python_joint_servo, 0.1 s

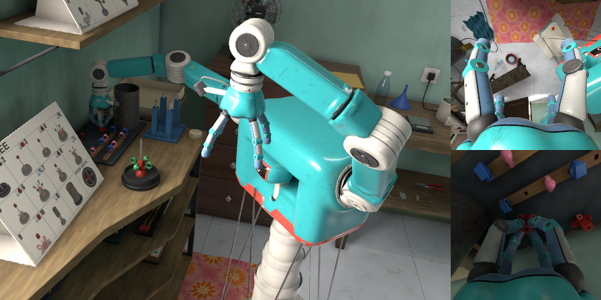R joints 73 92 -84 57 110 -81 2, 424 -693 883, 0 0 -100, 92 -38 0, 11, tips 0 -12 123, 13 0 124, 0 13 124, -11 0 124. L joints 140 56 -92 70 -47 115 -41, 413 204 1260, 0 0 -100, 0 -100 0, 126, tips 0 73 123, 73 0 123, 0 -73 123, -73 0 123. Torso joints 353. Base. Camera 864 817 1679, -49 -72 -49, -85 51 10
right.servo_j([1.276, 1.601, -1.473, 0.993, 1.920, -1.409, 0.028])
right.gripper.move(0.011)
right.move_thumb(0.000, -0.012, 0.123)
right.move_index(0.013, 0.000, 0.124)
right.move_middle(0.000, 0.013, 0.124)
right.move_ring(-0.011, 0.000, 0.124)
left.servo_j([2.449, 0.986, -1.598, 1.227, -0.819, 2.008, -0.718])
left.gripper.move(0.126)
left.move_thumb(0.000, 0.073, 0.123)
left.move_index(0.073, 0.000, 0.123)
left.move_middle(0.000, -0.073, 0.123)
left.move_ring(-0.073, 0.000, 0.123)
torso.move(0.353)
base.move(0.000, 0.000, 0.000)

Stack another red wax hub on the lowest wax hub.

right.servo_j([1.336, 1.660, -1.440, 1.171, 1.871, -1.456, 0.059])
right.gripper.move(0.000)
right.move_thumb(0.000, -0.007, 0.121)
right.move_index(0.004, 0.000, 0.119)
right.move_middle(0.000, 0.004, 0.119)
right.move_ring(-0.004, 0.000, 0.120)
